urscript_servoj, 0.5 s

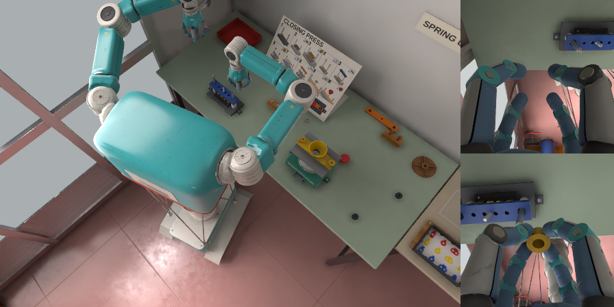R joints 85 32 -65 96 88 -97 -122, 435 -58 201, 1 -1 -100, -92 -38 0, 20, tips 0 -15 123, 17 0 123, 0 18 123, -16 0 123. L joints 97 48 -70 80 -79 99 -11, 523 187 304, 0 0 -100, 43 -90 0, 36, tips 0 25 123, 25 0 123, 0 -25 123, -24 0 123. Torso joints 416. Base. Camera -244 -427 1258, 33 23 -92, 45 -89 -6
servoj([1.4867, 0.5556, -1.1361, 1.6787, 1.5351, -1.7015, -2.1287]) # right
rq_move(216) # right
set_thumb([0.000, -0.015, 0.123]) # right
set_index([0.017, 0.000, 0.123]) # right
set_middle([0.000, 0.018, 0.123]) # right
set_ring([-0.016, 0.000, 0.123]) # right
servoj([1.6904, 0.8433, -1.2280, 1.3902, -1.3710, 1.7348, -0.1989]) # left
rq_move(182) # left
set_thumb([0.000, 0.025, 0.123]) # left
set_index([0.025, 0.000, 0.123]) # left
set_middle([0.000, -0.025, 0.123]) # left
set_ring([-0.024, 0.000, 0.123]) # left
set_torso([0.416])
set_base([0.000, 0.000, 0.0000])

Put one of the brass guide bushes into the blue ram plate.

servoj([1.4740, 0.4443, -1.1806, 1.6012, 1.4793, -1.6599, -2.1685]) # right
rq_move(245) # right
set_thumb([0.000, -0.007, 0.120]) # right
set_index([0.007, 0.000, 0.118]) # right
set_middle([0.001, 0.006, 0.118]) # right
set_ring([-0.007, 0.000, 0.119]) # right
servoj([1.6901, 0.8441, -1.2277, 1.3911, -1.3706, 1.7346, -0.1987]) # left
set_index([0.025, 0.000, 0.124]) # left
set_middle([0.000, -0.025, 0.124]) # left
set_ring([-0.025, 0.000, 0.124]) # left
set_base([0.000, 0.000, -0.0005])
